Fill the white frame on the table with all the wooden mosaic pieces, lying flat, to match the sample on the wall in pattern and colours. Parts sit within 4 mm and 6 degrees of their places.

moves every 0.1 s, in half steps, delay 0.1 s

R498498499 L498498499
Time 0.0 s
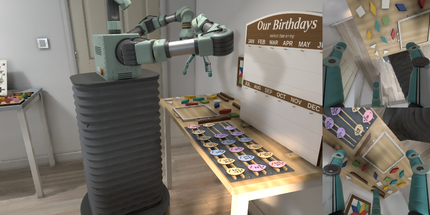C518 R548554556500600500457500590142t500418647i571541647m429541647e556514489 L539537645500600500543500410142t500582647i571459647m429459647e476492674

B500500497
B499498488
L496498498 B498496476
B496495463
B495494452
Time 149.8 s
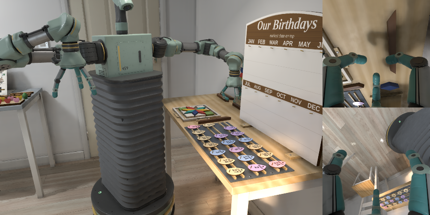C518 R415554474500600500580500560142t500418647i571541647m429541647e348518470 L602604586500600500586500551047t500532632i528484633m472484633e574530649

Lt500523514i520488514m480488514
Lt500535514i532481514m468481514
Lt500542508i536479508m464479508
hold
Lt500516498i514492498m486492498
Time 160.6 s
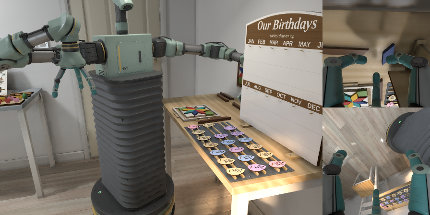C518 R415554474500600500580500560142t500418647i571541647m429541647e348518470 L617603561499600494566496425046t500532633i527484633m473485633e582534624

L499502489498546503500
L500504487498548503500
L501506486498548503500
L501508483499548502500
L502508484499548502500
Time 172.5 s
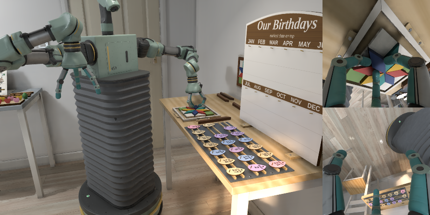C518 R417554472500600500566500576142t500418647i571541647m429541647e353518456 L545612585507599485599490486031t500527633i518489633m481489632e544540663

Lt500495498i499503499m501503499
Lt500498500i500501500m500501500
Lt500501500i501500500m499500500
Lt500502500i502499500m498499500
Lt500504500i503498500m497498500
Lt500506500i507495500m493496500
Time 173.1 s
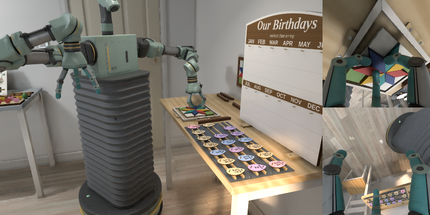C518 R417554472500600500566500576142t500418647i571541647m429541647e353518456 L545613585507599485599490486032t500528633i519489633m481489633e544540663

Lt500502499
Li505497500
L498496501
L498490501t500499500
L501480502
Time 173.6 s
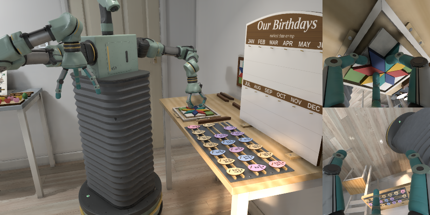C518 R417554472500600500566500576142t500418647i571541647m429541647e353518456 L545612585507599485599490486045t500531632i526485633m474485633e544540663

L514468501501496502500
L531458503500488503500
L562462506501472504500
L589472507501458507500
L610484507503442510500
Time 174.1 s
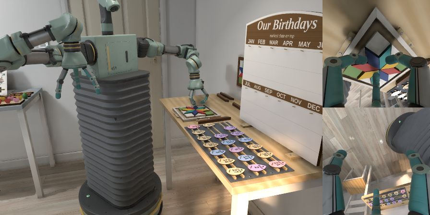C518 R417554472500600500566500576142t500418647i571541647m429541647e353518456 L550606586507599486599492493045t500531633i526484633m474485633e544538664

L620492507503434513500
L621496508505426512500
L619496508505424512500
L616496508505422509500
L617496506506422508500e526502437
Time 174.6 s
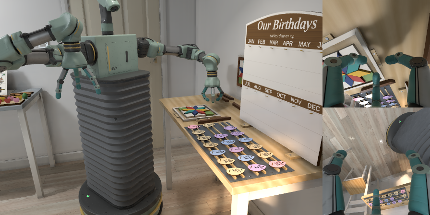C518 R417554472500600500566500576142t500418647i571541647m429541647e353518456 L575605588504600491592500540045t500531633i526484633m474485633e547538658

L619498508508424506500
L621500508508426506500
L619508508508432504500
L612518506507438502500
L590530505506454501500
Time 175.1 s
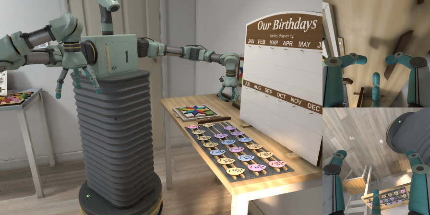C518 R417554472500600500566500576142t500418647i571541647m429541647e353518456 L601605589500600497556502583045t500531633i526484633m474485633e553539642

L568538506504468499500
L538536505
L517528504
L504516502
L500506503
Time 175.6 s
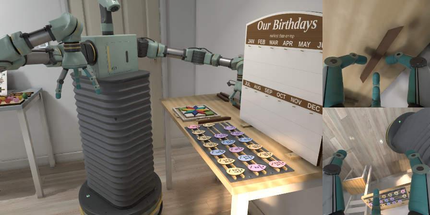C518 R417554472500600500566500576142t500418647i571541647m429541647e352518456 L615613590499600500535500594045t500531633i526484633m474485633e555543626

hold
hold
L498510501
L498520501
L498520501
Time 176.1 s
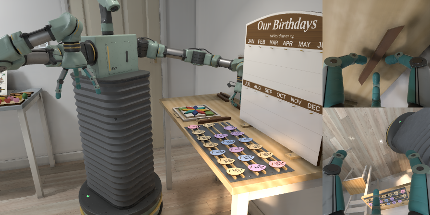C518 R417554472500600500566500576142t500418647i571541647m429541647e352518456 L615615591500600500535500594045t500531633i526484633m474485633e555543626

hold
hold
hold
Lt500497500i496503500m504502500
hold
Lt500497500i495503500m504503500
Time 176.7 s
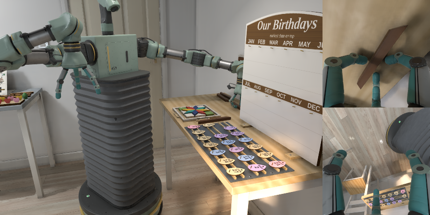C518 R417554473500600500566500576142t500418647i571541647m429541647e352518456 L615617590500600500535500594042t500529633i525486633m475486633e555545625

Lt500495500i495503500m504503500
Lt500495500i495503500m504503500
Li495503500m505502500
Lt500497500i495503500m505502500
Lt500497500i500500499m501500500
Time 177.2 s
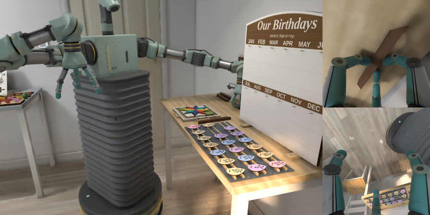C518 R417554472500600500566500576142t500418647i571541647m429541647e352518456 L615617590500600500535500594028t500523633i519489634m481490633e555545625

Lt500496500
Lt500496500
L497498500t500500499i499501499m501500499
Lt500500499i496502498m503502498
hold
Lm503501499
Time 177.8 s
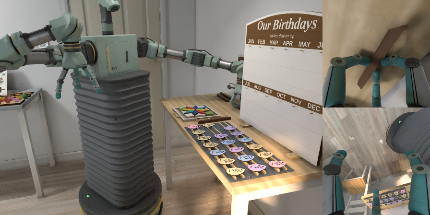C518 R417554473500600500566500576142t500418647i571541647m429541647e352518456 L615617590500600500535500594027t500521632i520489633m482490632e555545625

hold
Lm502499500
Li497502499
hold
hold
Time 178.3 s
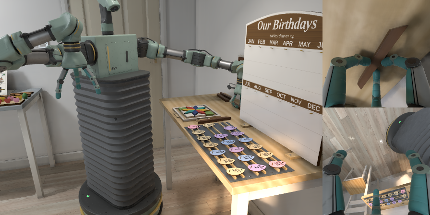C518 R417554472500600500566500576142t500418647i571541647m429541647e352518456 L615617590500600500535500594026t500521632i519489633m482490632e555545625

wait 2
L498488501
L496476501
L486458496500502500500
L471444487500510500500
L445440468500526500500
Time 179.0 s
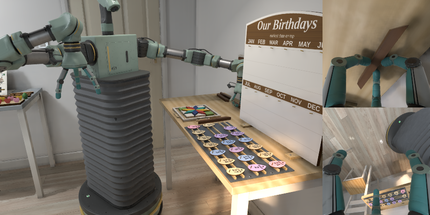C518 R417554472500600500566500576142t500418647i571541647m429541647e352518456 L615614590500600500536500593026t500521632i519489633m482490632e555543626

L419446453500544500500
L398462440498562501500
L387478436498572501500
L385490434498580501500
L387496436500582500500
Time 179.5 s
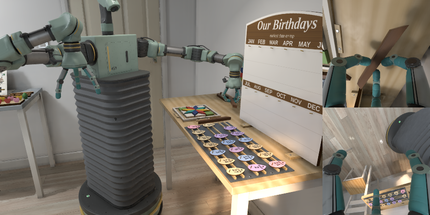C518 R417554473500600500566500576142t500418647i571541647m429541647e352518456 L599605580501600500564500577026t500521632i519489633m482490632e554539635

L389496436501584502500
L389498436501584502500
L391496435500584503500
L389498436498582501500
L388498434498578501500
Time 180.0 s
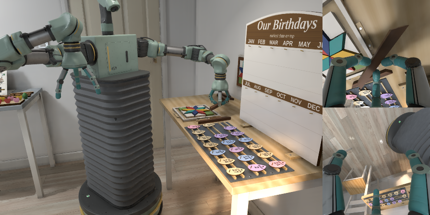C518 R417554472500600500566500576142t500418647i571541647m429541647e353518456 L575604566501600500597499525026t500521632i519489633m482490632e555538633

L391500438500570500500
L404508444501558502500
L423518455500542500500
L450524471500526500500
L473524486498512501500
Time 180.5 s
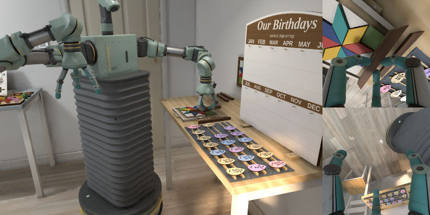C518 R416554472500600500566500576142t500418647i571541647m429541647e353518456 L553606552501600500597500476026t500521632i519489633m482490632e556539622

L489514496
L497508503
hold
L500498503
hold
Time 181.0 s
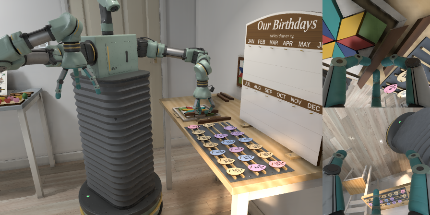C518 R416554472500600500566500576142t500418647i571541647m429541647e352518456 L550609550500600500596500470026t500521632i519489633m482490632e555542620

hold
hold
hold
L503498503
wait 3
L497502503503500500500
L495510504
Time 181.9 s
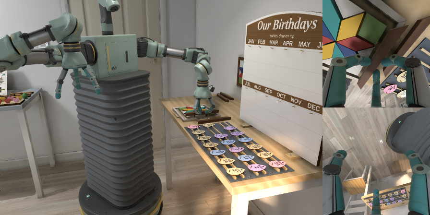C518 R416554472500600500566500576142t500418647i571541647m429541647e352518456 L550609550500600500596500471026t500521632i519489633m482490632e555542620

L497514503
L498516504
L498512504
hold
L498502507
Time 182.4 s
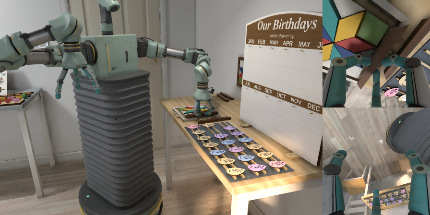C518 R416554472500600500566500576142t500418647i571541647m429541647e352518456 L550612551500600501596501471026t500521632i519489633m482490632e555543620

L498500510
L497498513
L497498513
hold
hold
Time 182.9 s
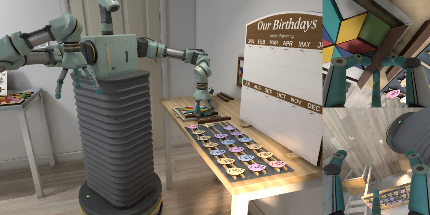C518 R416554472500600500566500576142t500418647i571541647m429541647e352518456 L550613552500600501596500471026t500521632i519489633m482490632e555543621

hold
L498498501
L498498501499500498500
L498500501497500497500
L498502501
L500502500
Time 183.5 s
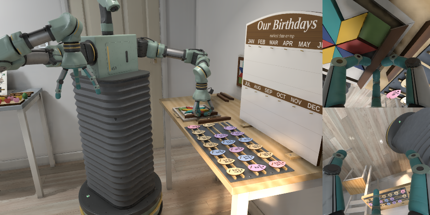C518 R416554472500600500566500576142t500418647i571541647m429541647e352518456 L550613552501600500596499471026t500521632i519489633m482490632e555544622

hold
hold
hold
L498498501
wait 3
Li498502499
Li499501500m501500500
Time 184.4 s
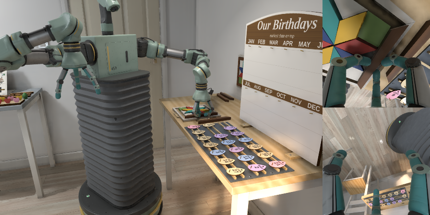C518 R417554472500600500566500576142t500418647i571541647m429541647e352518456 L550614552501600500596499471026t500521632i519489633m482490632e555544622

Lt500501500i501500500m499500500
Lt500502500i502499500m498499500
Lt500504500i503498500m496498500
Lt500505500i504497500m496497500
Lt500505500i503497499m495496500
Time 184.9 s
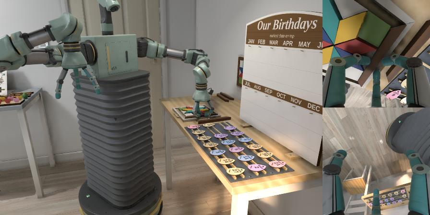C518 R416554472500600500566500576142t500418647i571541647m429541647e352518456 L550614552501600500596499471031t500524632i522488633m480490632e555544622

hold
hold
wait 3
L500492503t500503500i502499500m498499500
L501482502
L503466500m498499500
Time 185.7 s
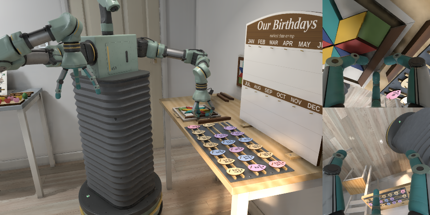C518 R416554472500600500566500576142t500418647i571541647m429541647e352518456 L550614552501600500596499471040t500528632i525486632m476486632e555544622

L508456494501502502500
L526456478505506503500
L549466459509506505500
L566488448514500504500
L569510445515490503500
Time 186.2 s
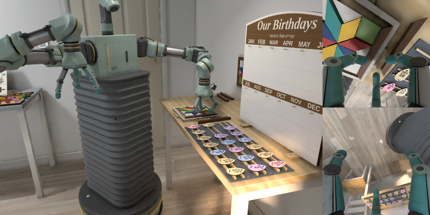C518 R416554473500600500566500576142t500418647i571541647m429541647e352518456 L554606549500600502595501468045t500531632i526485632m474485633e556539618

L556526458514486501500
L539536472510488502500
L521532488506492501500
L509526495
hold
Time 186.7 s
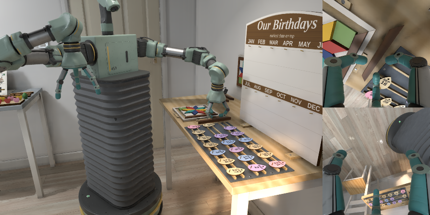C518 R416554472500600500566500576142t500418647i571541647m429541647e352518456 L565611540496599512597507476045t500531632i526485632m474485633e554540602

L500504500499500498500
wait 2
L500498503
hold
L501502504
L499504506
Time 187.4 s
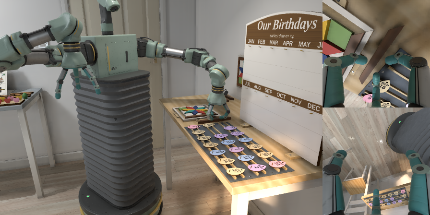C518 R416554472500600500566500576142t500418647i571541647m429541647e352518456 L565613540497599512597506476045t500531632i526485632m474485633e554541601

L499510506
L500512503
L498514501
L498512501
L500510503
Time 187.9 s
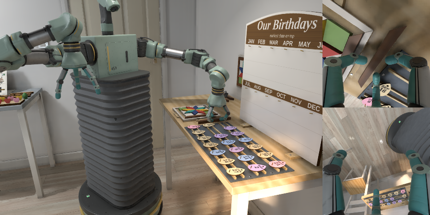C518 R416554472500600500566500576142t500418647i571541647m429541647e352518456 L565616540497599512597506476045t500531632i526485632m474485633e554542601

L500506503
hold
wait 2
Lt500497500i496502500m504502500
hold
Li496502500m504502500
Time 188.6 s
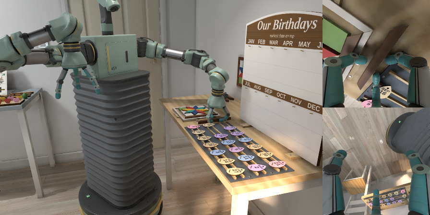C518 R416554472500600500566500576142t500418647i571541647m429541647e352518456 L565617540497599512597506476044t500530632i526485632m474485632e553543601

Lt500495500i496503500m504502500
Li496503500m504502500
Lt500496500i496503500m504502500
Lt500497500i496502500m504503500
Lt500497500i500499500m500501500
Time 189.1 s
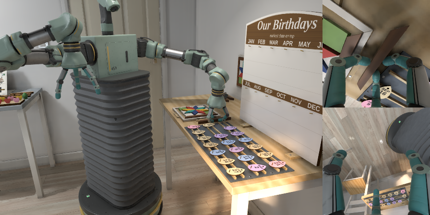C518 R416554472500600500566500576142t500418647i571541647m429541647e352518456 L565617540497599512597506476030t500524632i520489633m480488633e553543601

Lt500496500
Lt500496500m499499500
Lt500496500i500501500
Lt500500499i497503498m503501499
hold
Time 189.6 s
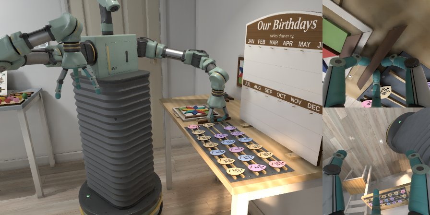C518 R416554472500600500566500576142t500418647i571541647m429541647e352518456 L566617540497599512597506476028t500520633i520488633m480489633e553543601

Li495503498m504502499
Lt500499499i496501499
Li497501499m502500499
hold
hold
